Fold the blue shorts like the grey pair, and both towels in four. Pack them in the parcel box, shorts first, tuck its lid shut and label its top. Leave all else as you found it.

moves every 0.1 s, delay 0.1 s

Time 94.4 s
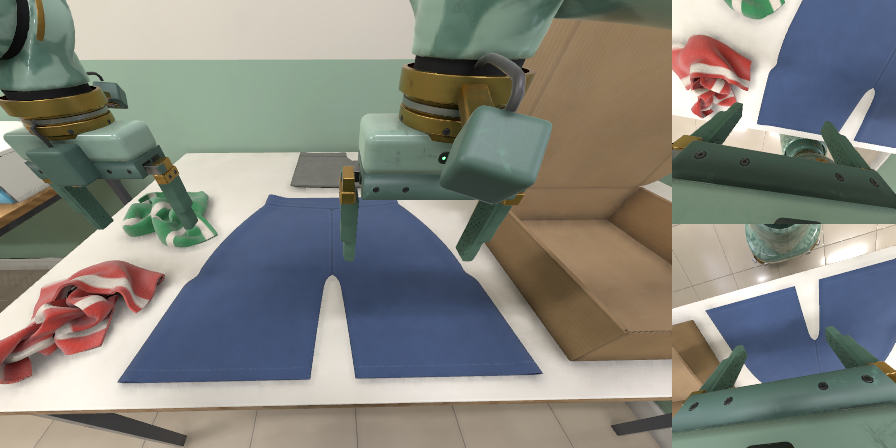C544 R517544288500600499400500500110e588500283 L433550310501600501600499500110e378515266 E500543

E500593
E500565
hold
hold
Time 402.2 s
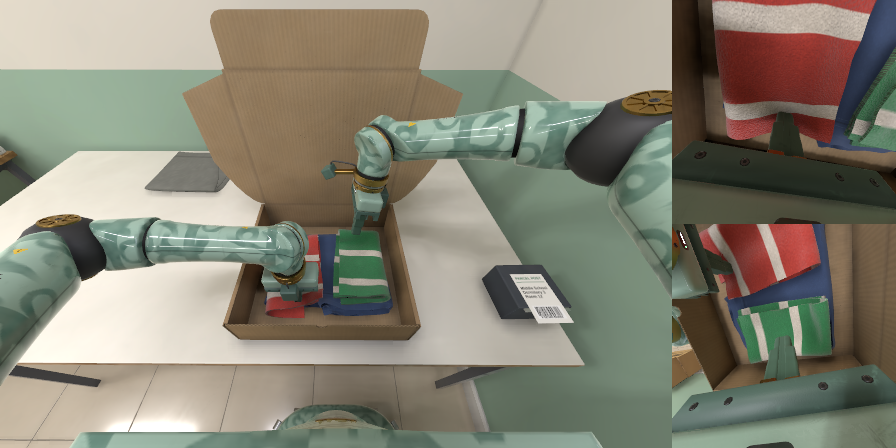C549 R510605335485598485498515599000e576530305 L474635308500600500600500501000e406565295 E500549

L491500497
L493500498
L496499499
L498497499
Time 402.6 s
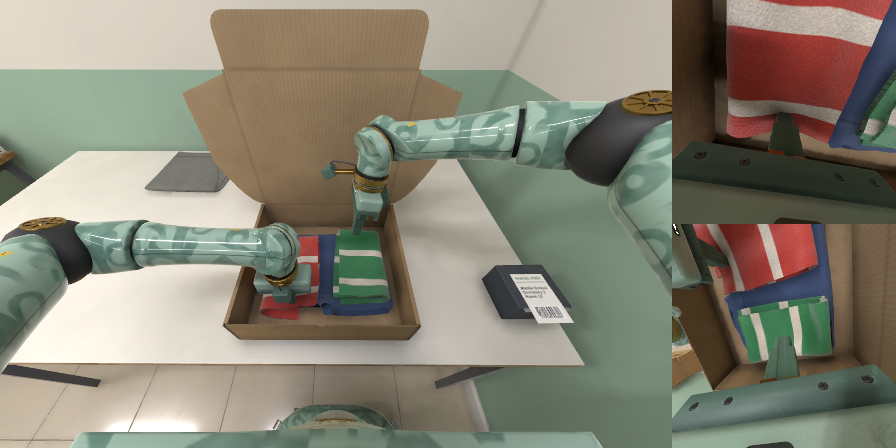C549 R510605335485598485498515599000e576530305 L471635307500600500600500501000e402564293 E500549

L499494499
L500489500
L500485500
L500482500
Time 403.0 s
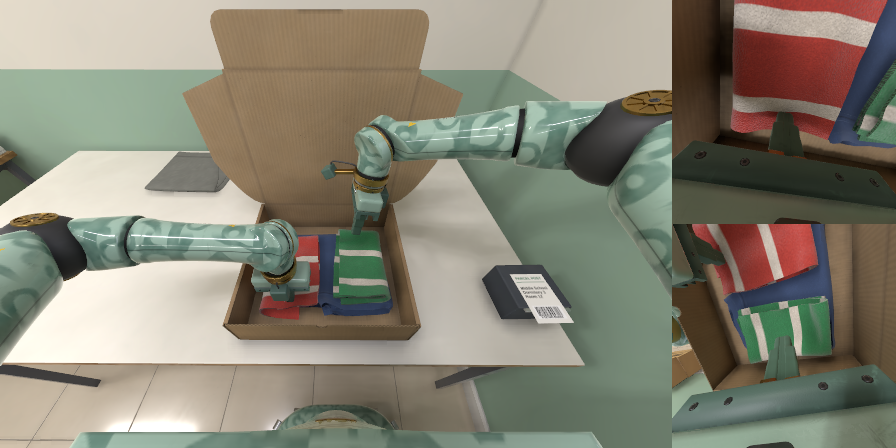C549 R510605335485598485498515599000e576530305 L471631307500600500600500501000e401563294 E500549

L500482499
L500488499
hold
hold
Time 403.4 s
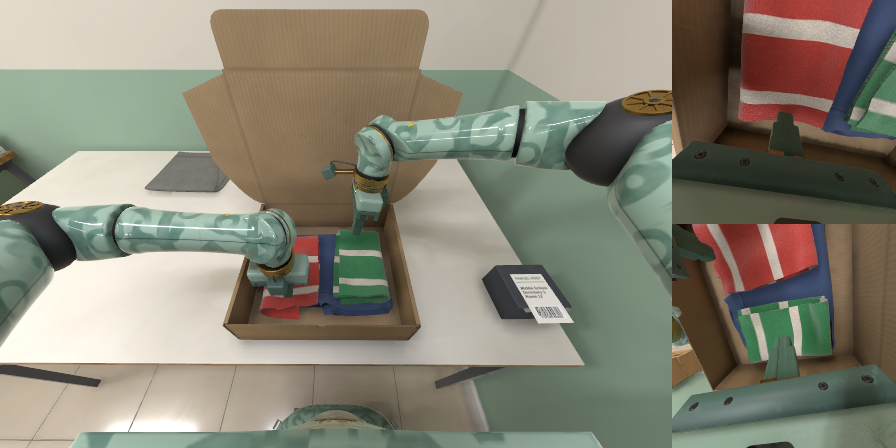C549 R510605335485598485498515599000e576530305 L471625307500600500600500501000e401558295 E500549

hold
R488508490498502505500 L501500494501500500500
R477517481496503511500 L502499489502500500500
R473520478495503513500 L502499487502500500500
R474518479495503513500 L502499488502500500500
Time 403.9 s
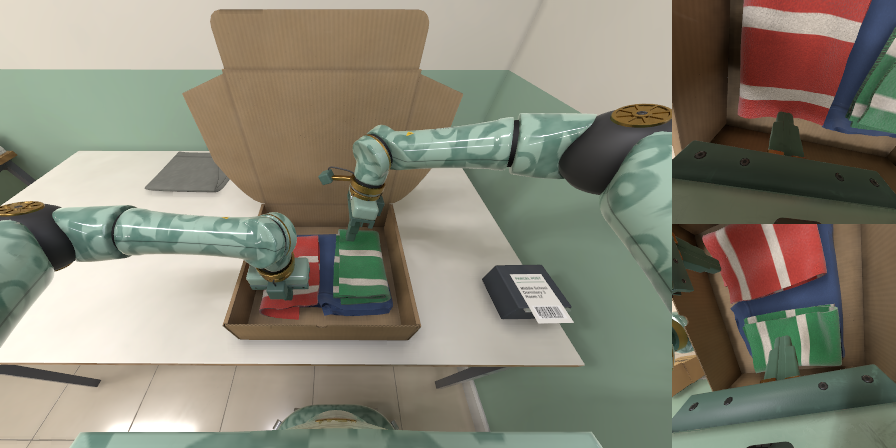C549 R506608332480597483499517599000e577535305 L471625305500600501600500501000e401558295 E500549

R475517481495503513500 L502500489502500500500
R478516483495503513500 L502500490502500500500
R482515485495503514500 L502500493502500500500
R485514489495503513500 L501500495
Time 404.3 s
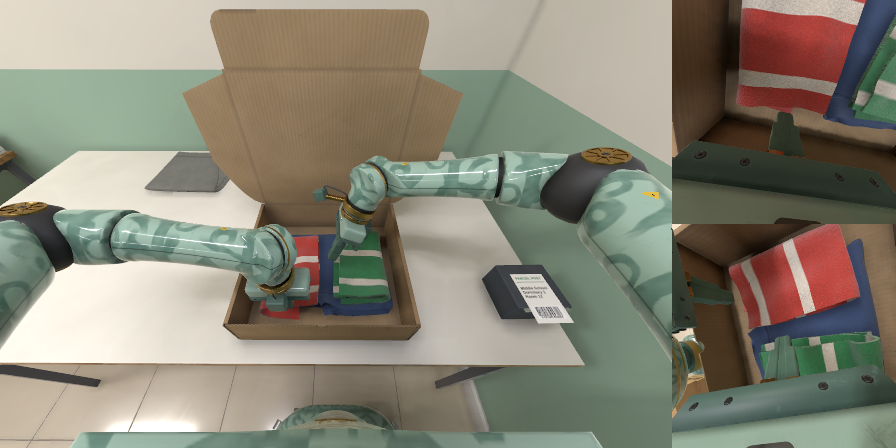C549 R494617323459588477499525597000e579547304 L472625300500600505600500501000e401559295 E500549

R488514492497502508500 L501502496501500500500
R491514494 L500504498
R492513494 L500507498
R493513495 L500511498
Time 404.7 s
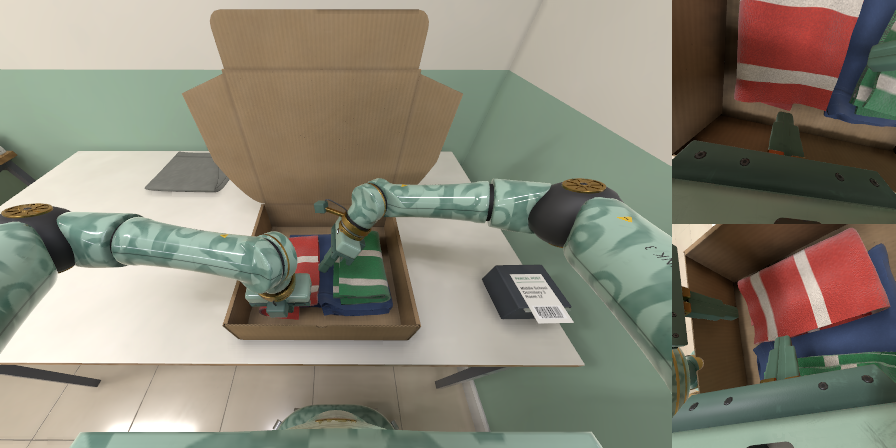C549 R489623319448582474499530596000e579556302 L473626298500600506600500502000e401559295 E500549

R494513496 L500513498
R495513496 L500514499
R495512496 L501515499
R495511497 L501515499
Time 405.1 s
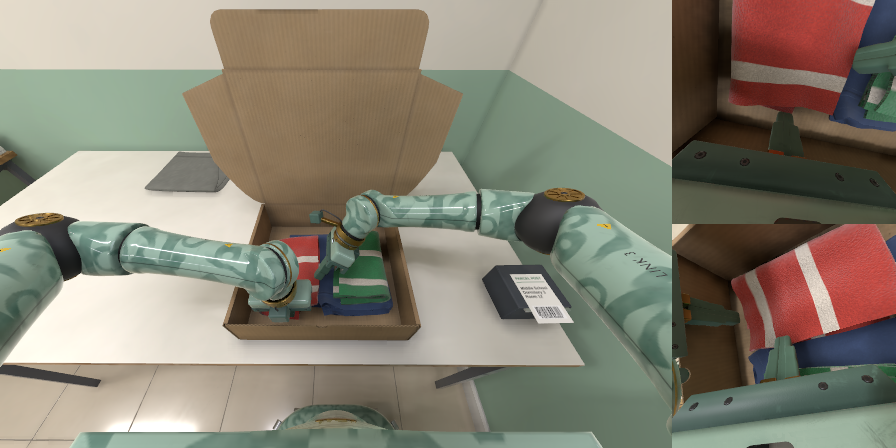C549 R486629317448582474499530596000e576560302 L472632298500600506600500502000e402563294 E500549

R496509498 L500514499
R497507498 L500512499
R498505498 L500509499
R499503499 L500505500
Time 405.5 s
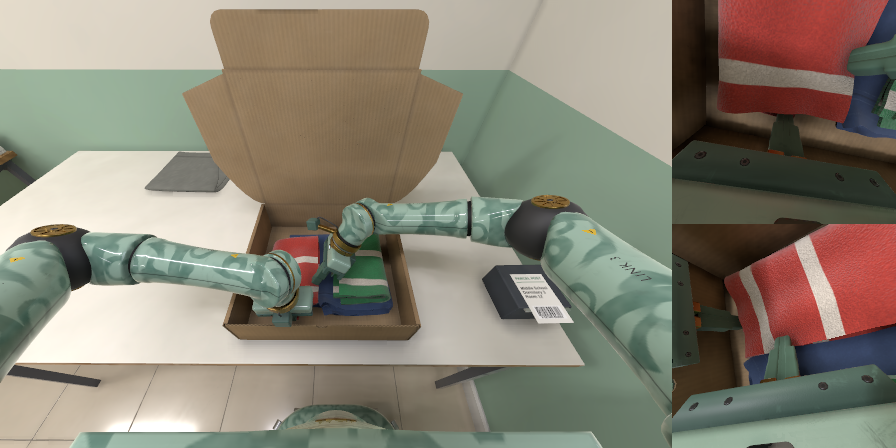C549 R484633316448582474499530596000e574562302 L473638298500600506600500502000e402567292 E500549

L500502499
R500500499
L501500499
hold
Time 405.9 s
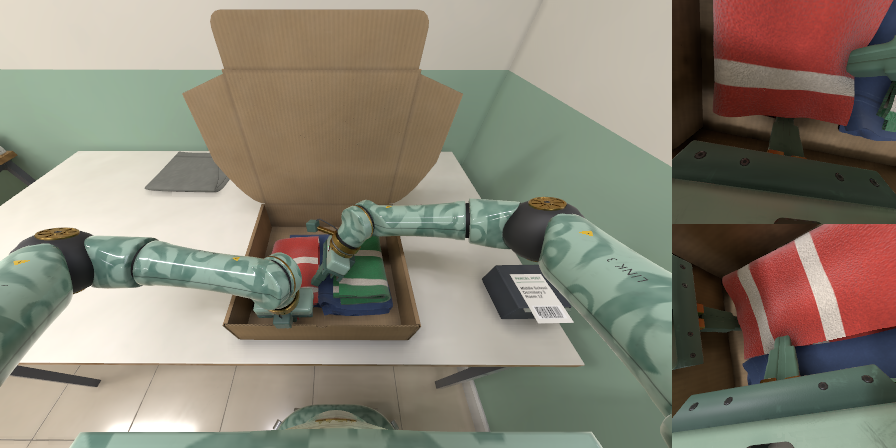C549 R484634316448582474499529596000e574563302 L473640298500600506600500502000e402568292 E500549

L502500500
L503500500
L504500501
L505501501
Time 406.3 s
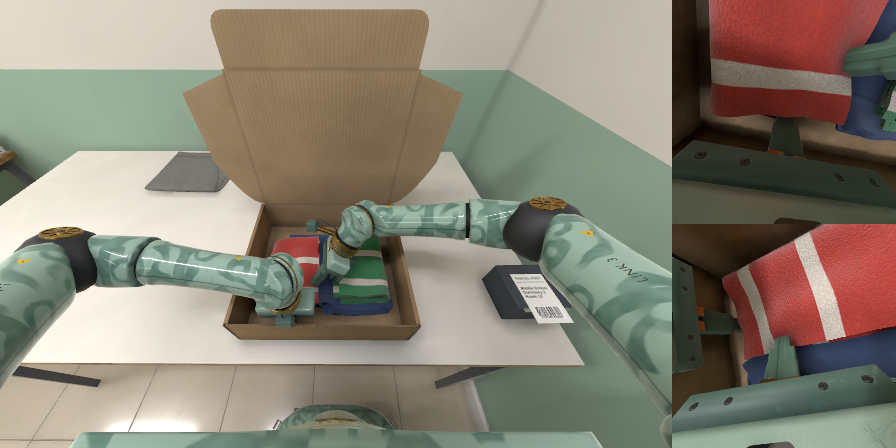C549 R484634316448582474499529596000e574563302 L474639298500600506600500502000e403568292 E500549

L506500501
L507500501
L508501502
L508500502
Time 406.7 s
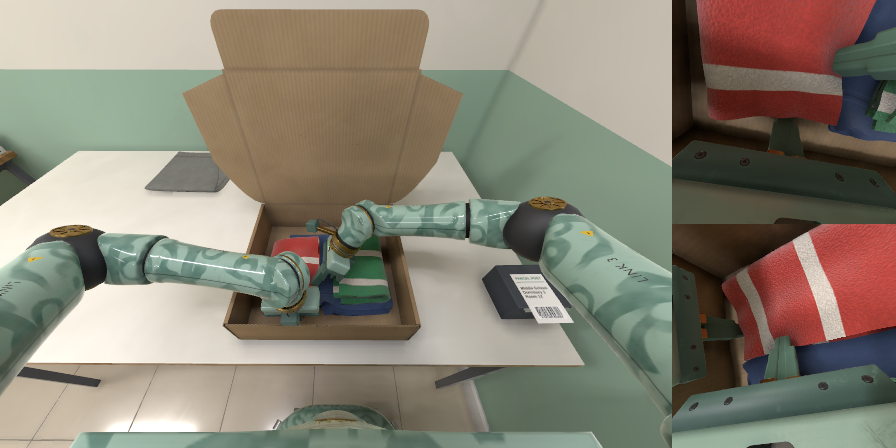C549 R484634316448582474499529596000e574563302 L476640298500600506600500502000e406569294 E500549

L509500501
L510501502
L511500502
L511500502
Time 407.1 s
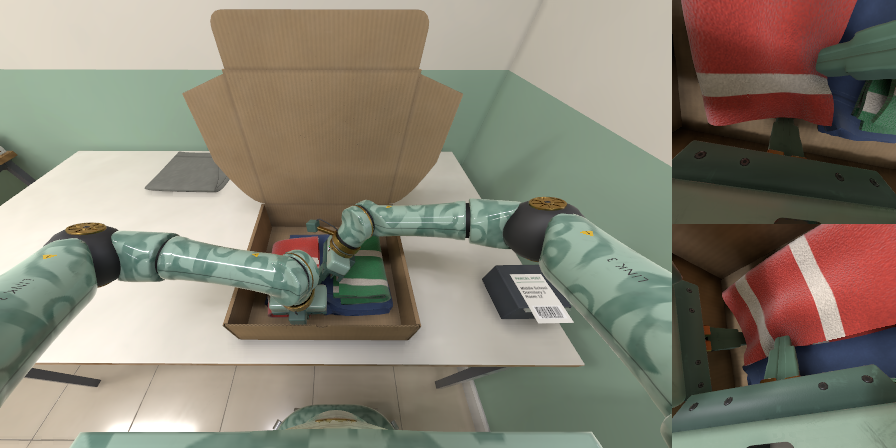C549 R484634316448582474499529596000e574563302 L480640299500600506600500502000e410569295 E500549

L507500501
hold
hold
hold
R500499500
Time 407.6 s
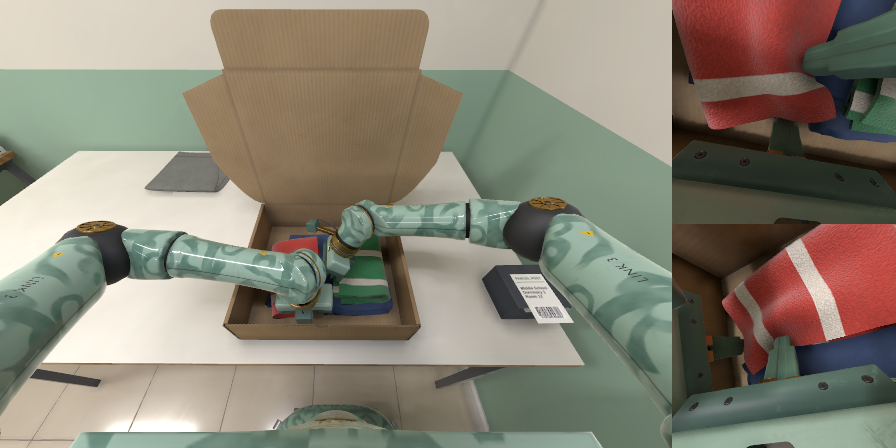C549 R484634316448582474499529596000e574563302 L483639300500600506600500502000e412569296 E500549

R500498500 L500499499
R501496500 L500496499
R501494500 L500495499
R501493500 L500493499
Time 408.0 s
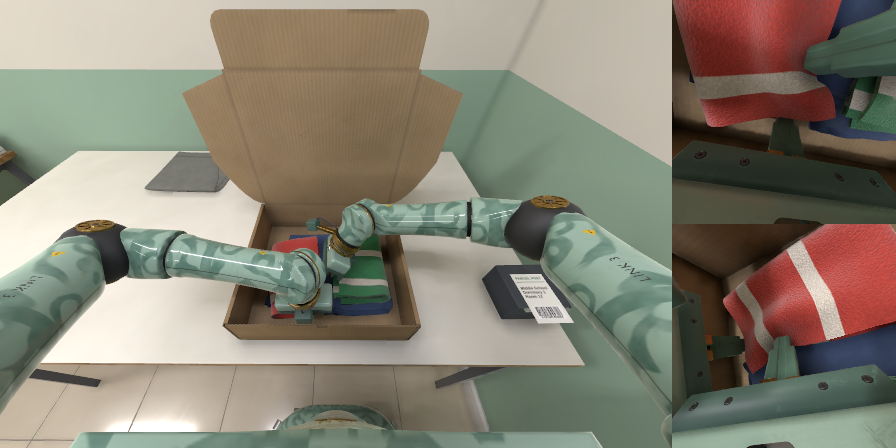C549 R484633316448582474499529596000e574562302 L483638299500600506600500502000e412569296 E500549

R502492501 L500492499
R504489502 L500489499
R507486504 L500486498
R510484506 L499482498
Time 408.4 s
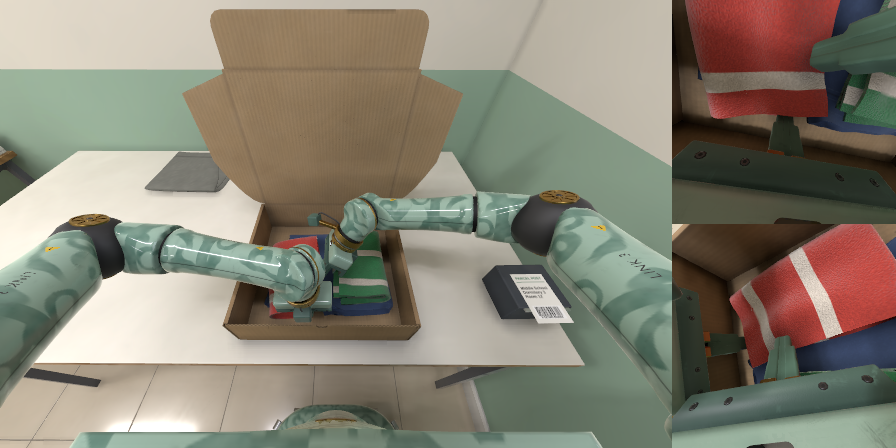C549 R486629317448582474499529596000e576560302 L483634299500600506600500502000e412567297 E500549

R512482506 L498480498
R514480507 L498479498
R515480508500499499500 L498479498e497488503
R516482509502498495500 L496481499499502501500e496489502
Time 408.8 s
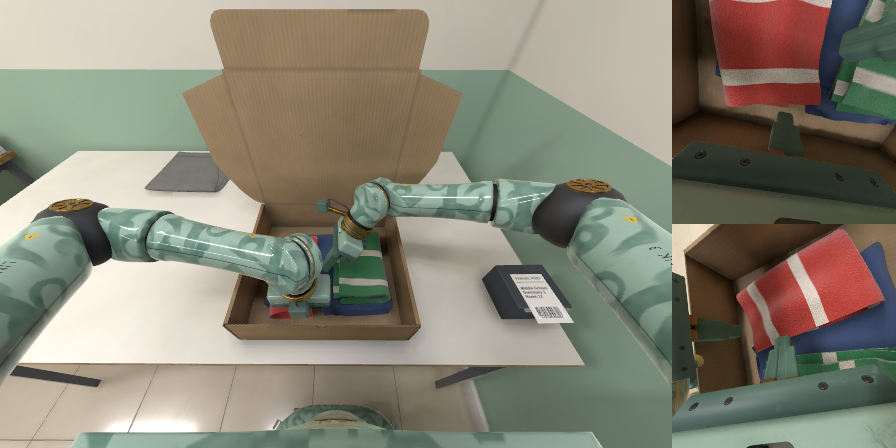C549 R491621320448582474499529596000e581555302 L482626298500600507600500501000e411561299 E500549

R517483510504498490500 L493483500498504501500
R518484510505497487500 L491483501498505500500
R518484510505497487500 L489484501498505500500
R519484511505497487500 L485484502498505500500
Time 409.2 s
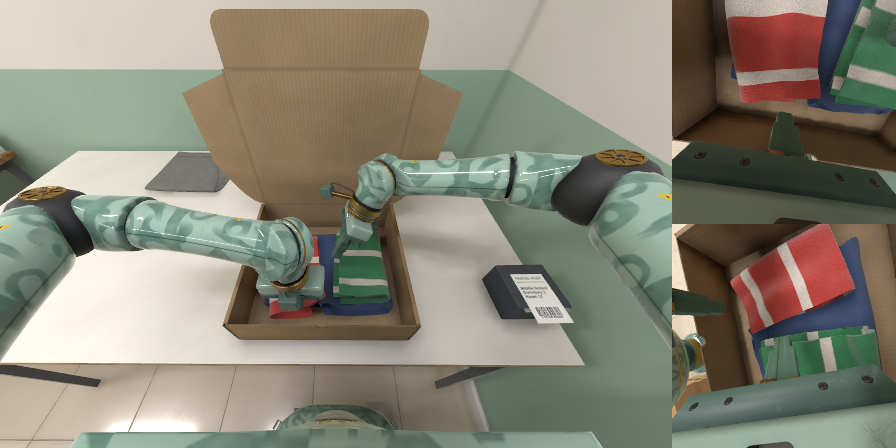C549 R499614325462590478499523597000e582545303 L479618298500600504600500495000e408556299 E500549

R520483511505497487500 L483484503498505500500
R521483512505497487500 L481485504498505501500
R520484511504497487500 L482487504498504501500
R513490507503498492500 L489492502498502500500
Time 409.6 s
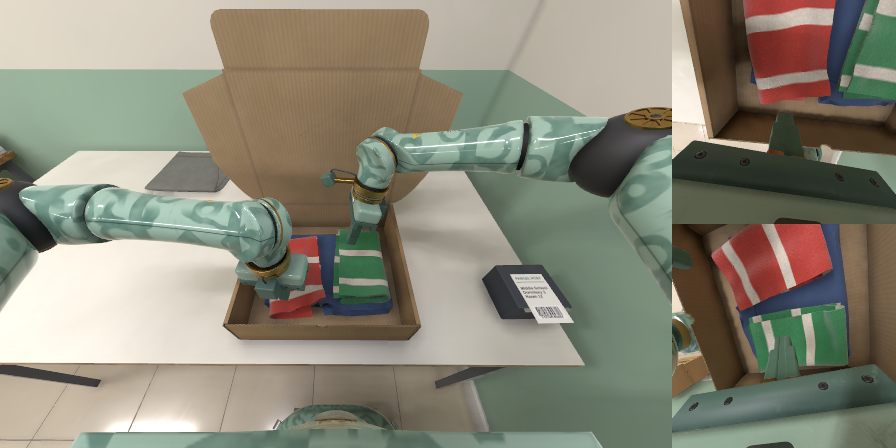C549 R508607330480597484499516599000e579534304 L471611300500600501599500488000e400550296 E500549

L496497500499501500500
R501500500500500499500
hold
hold
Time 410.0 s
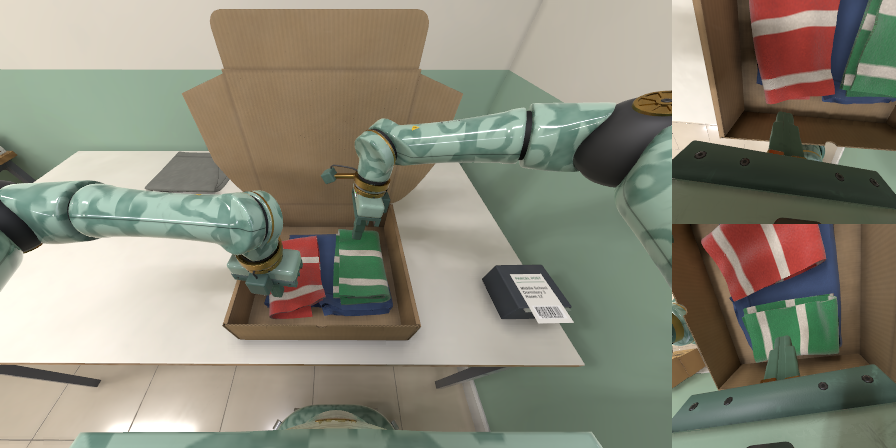C549 R510605331486598485498515599000e578530304 L469610300500600500599500486000e397549295 E500549

hold
hold
R515483500501502503510 L487482501503504498510
R529467501502504506508e539482485 L474465502505509496508
R534461500503504506500e541479481 L470459502506510495500
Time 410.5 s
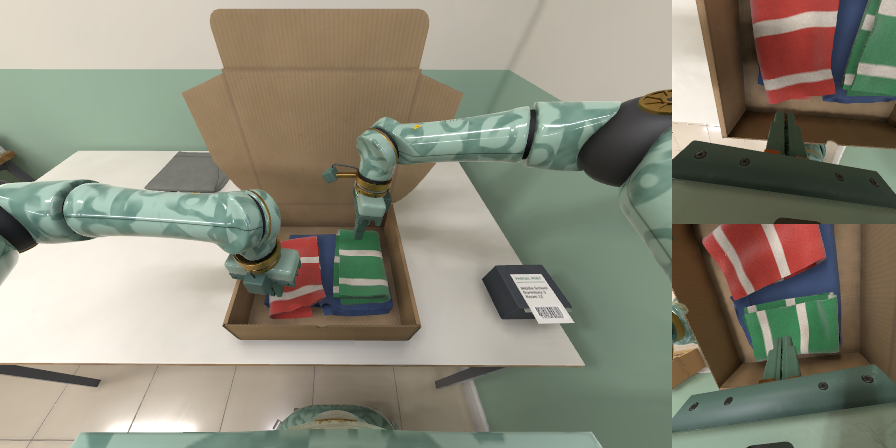C549 R512603331484598486499514599010e581529303 L467607300501600502599499484010e395547293 E500549

R533463499502504506503 L470461504506510494504
R531464501502504506500 L471462507506511494500
R531465501502504506504 L473463508507511495504
R530466501502504506500 L474464508507511496500
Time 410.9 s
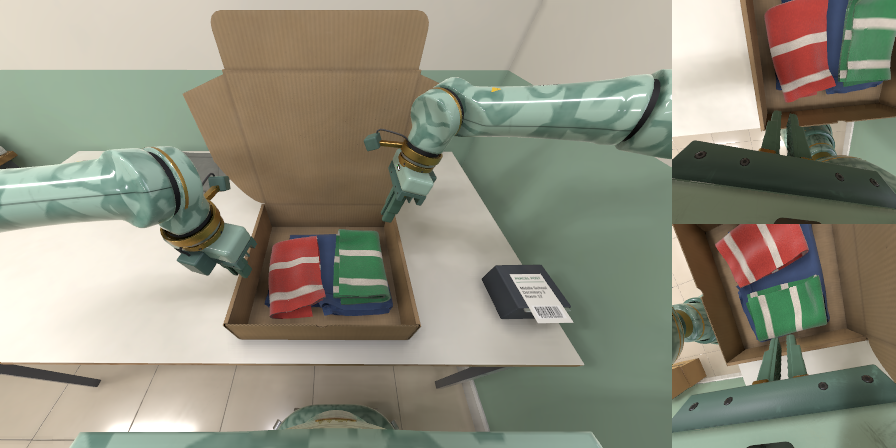C549 R527587332474596491504510599010e599522294 L454590303511599510595493468010e378540279 E500549

R529468501502504506503 L475465509506511495503
R527469501502504506500 L476467511506510495500
R525470502502504506504 L477468513506510495504
R524472502502504506500 L479469514506510495500
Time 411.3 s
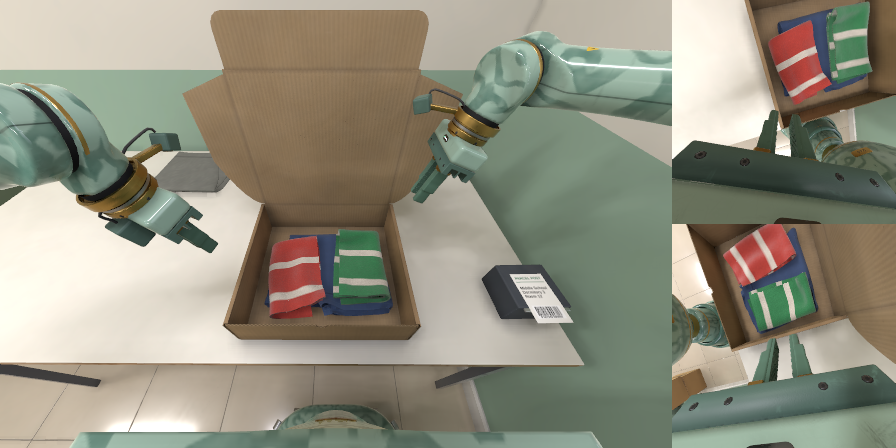C549 R538574333466594496509507599017e611519284 L444577306520597517588490454017e368536265 E500549

R523472502502504506503 L480471514506510495503
R522474502502504506500 L481472515507510495500
R520475502502504506504 L482473517507510495504
R519477502503504506500 L483475517507510495500
